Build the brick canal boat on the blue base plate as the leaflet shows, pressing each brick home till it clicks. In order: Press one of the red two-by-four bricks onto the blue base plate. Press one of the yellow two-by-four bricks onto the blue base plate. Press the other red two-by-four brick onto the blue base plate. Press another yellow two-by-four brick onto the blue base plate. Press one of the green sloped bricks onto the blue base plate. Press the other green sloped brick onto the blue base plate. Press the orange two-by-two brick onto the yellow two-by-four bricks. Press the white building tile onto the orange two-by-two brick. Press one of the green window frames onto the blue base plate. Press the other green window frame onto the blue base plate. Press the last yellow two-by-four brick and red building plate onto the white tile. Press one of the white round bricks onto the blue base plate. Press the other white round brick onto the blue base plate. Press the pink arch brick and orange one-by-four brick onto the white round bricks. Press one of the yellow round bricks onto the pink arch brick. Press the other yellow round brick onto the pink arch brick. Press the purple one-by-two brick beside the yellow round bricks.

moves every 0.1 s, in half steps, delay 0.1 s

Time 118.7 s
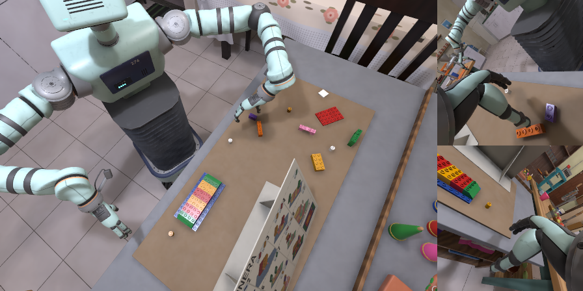C564 R416684273500600500562500421076t512495604i517584605m504584605e328628299 L519684373500600500593500537076t513505604i518417605m503416605e528637449

hold
hold
hold
hold
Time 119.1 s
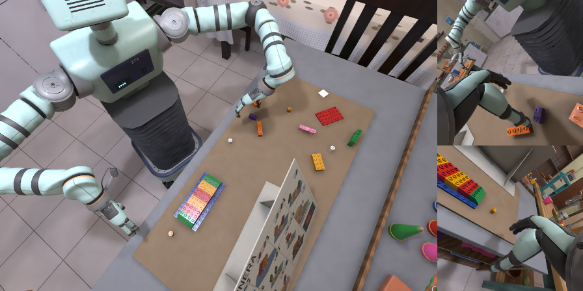C564 R419685273500600500563500422076t512495604i517584605m504584605e330628298 L520684374500600500592500538076t513505604i518417605m503416605e527637452

hold
L502504521500494500500t500495500i500505500m500505500
L512514538500486500500i500506500
L521522557500478500500t500495500i500505500m500505500
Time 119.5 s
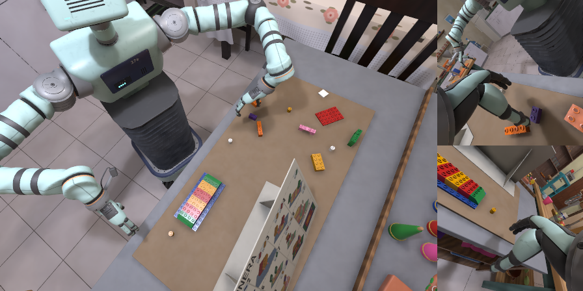C564 R418684274500600500563500422076t512495604i517584605m504584605e329628298 L521686379500600500590500543068t513502605i518421605m503420605e526636456

L528524571500474500500t500499500i500501500m500501500
L533516578500472500500t500489501i500508501m500504500
L533508574500474500500t500498500i500501500m500502500
L524514550500482500500t500492500i500506500m500503500
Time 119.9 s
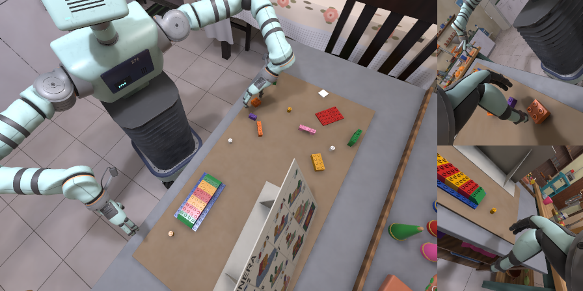C564 R418684274500600500563500422076t512495604i517584605m504584605e329628298 L528690394500600500580500560057t513495605i518426606m503424605e521629471

L509524524500490500500t500503499i500497499m501500500
L503518508m500499500
Lm500499500
Li500499500
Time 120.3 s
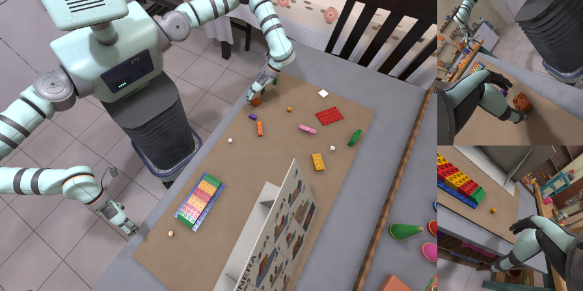C564 R418684274500600500563500422076t512495604i517584605m503584605e329628298 L530694397499600500577501564061t513497604i518424605m504423605e520628473

hold
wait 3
L497496501
hold
L497496501
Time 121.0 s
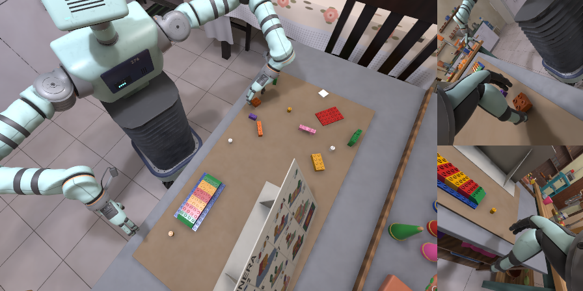C564 R418684274500600500563500422076t512495604i517584605m503584605e329628298 L530694397499600500577500564061t513498604i518424605m504423605e520628473

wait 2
L499508502501498498500t500494500i500506500m500505500
L499520502
L499524502t500494500i500506500m500505500
L499522502t500495500i500506500m500505500
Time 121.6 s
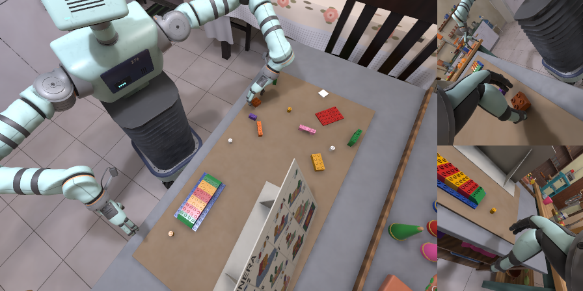C564 R418684274500600500563500422076t512495604i517584605m504584605e329628298 L530696397500600500577500564054t513494604i518428605m504427605e520629473

L499512502t500495500i500506500m500505500
Lt500495500i500505500m500505500
L497498501t500496500i500505500m500505500
Lt500496500i500505500m500505500
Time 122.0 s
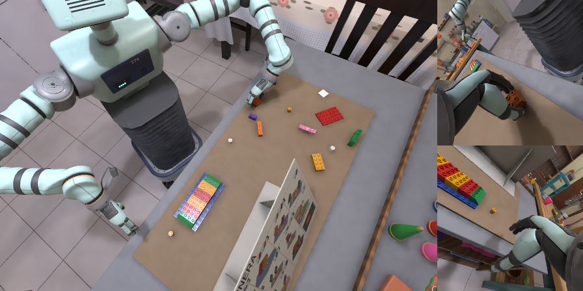C564 R418684274500600500563500422076t512495604i517584605m504584605e329628298 L530700397500600500577500564040t513487604i518435605m504433605e521631472

Lt500496500i500504500m500505500
Lt500496500i500504500m500505500
Lt499496500i500504500m500505500
Lt499496500i500504500m500505500
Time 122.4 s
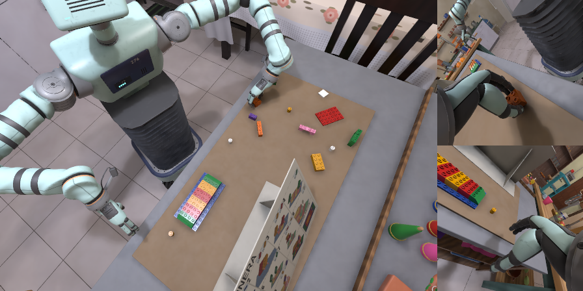C564 R418684274500600500563500422076t512495604i517584605m503584605e329628298 L530700397500600500577500564031t513483604i518440605m504439605e521631472

L499492502t500501500i500499500m500505500
L499488502t501494499i500503499m500502499
L497480501t502482496i499510497m500504498
L497472501t502471491i499517495m500507497
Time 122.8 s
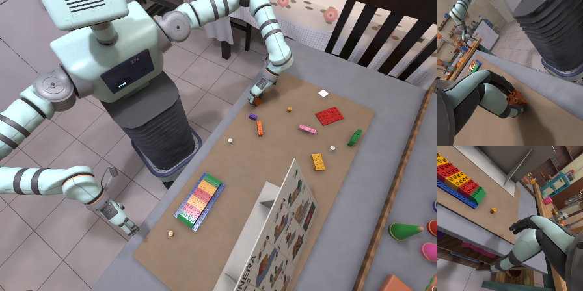C564 R418684274500600500563500422076t512495604i517584605m503584605e329628298 L530698397500600500577500564028t513483604i518442605m504442605e521630473

L499464502t502471490i499518494m500509496
L499462502i499519494m500511496
L497474501
Lt502472490
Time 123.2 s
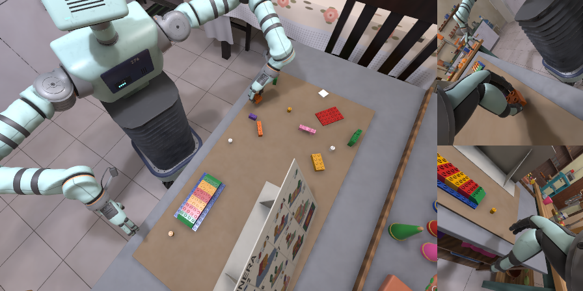C564 R418684274500600500563500422076t512495604i517584605m504584605e329628298 L530692397500600500577499564026t513480604i517442605m503442605e520627473

hold
hold
Lt504472490i501517495
hold
hold
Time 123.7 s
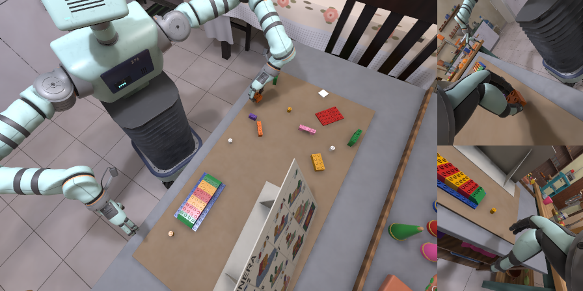C564 R418684274500600500563500422076t512495604i517584605m504584605e329628298 L530691397500600500577500564026t514481604i517442605m503442605e520627473

hold
Lt502472490
Lt501472490
hold
hold
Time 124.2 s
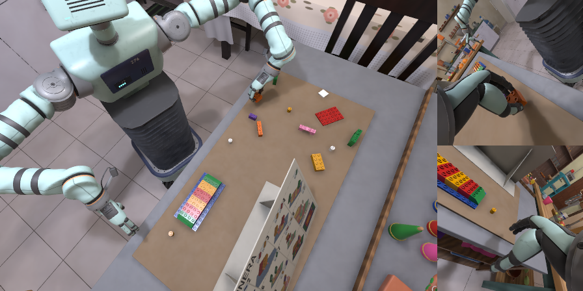C564 R418684274500600500563500422076t512495604i517584605m504584605e329628298 L530691397500600500577500564026t514480604i518442605m503442605e520627473

hold
L486490477500498500500
L473484451500494500500
L462484428500494500500
